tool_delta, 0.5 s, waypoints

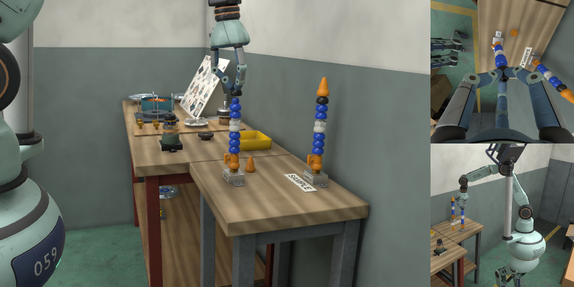R 47 112 900, 12 99 -1, 99 -12 -9, 10, tips 0 -8 145, 12 6 146, -14 9 146. Base. Camera 1162, 0 28 96, 100 -1 0

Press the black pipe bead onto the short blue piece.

R501497517499500500503t500520487i472488480m527484481
